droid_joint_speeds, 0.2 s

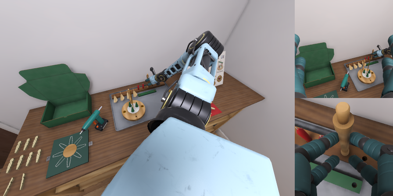R joints 11 105 -68 90 -77 -10 -80, 384 -667 101, 67 -26 -69, -36 -93 0, 11, tips 19 -13 131, 19 15 131, -19 15 131, -19 -14 131. L joints 72 43 2 124 -79 79 -72, 349 134 685, 47 -88 -7, -88 -47 -1, 112, tips 19 66 131, 19 -66 131, -19 -66 131, -19 66 131. Torso joints 758. Base. Head -63 49. Camera 88 -70 655, 30 -58 -76, -89 -46 0

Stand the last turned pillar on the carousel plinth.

[0.00, 0.00, 0.00, 0.00, 0.00, 0.00, 0.00, 0.90, 0.000, -0.017, -0.003, 0.000, 0.018, -0.003, 0.000, -0.012, 0.000, 0.000, 0.012, 0.000, 0.00, 0.00, 0.00, 0.00, 0.00, 0.00, 0.00, 0.00, 0.000, 0.000, 0.000, 0.000, 0.000, 0.000, 0.000, 0.000, 0.000, 0.000, 0.000, 0.000, 0.000, 0.000, 0.000, 0.00, 0.00, 0.00]
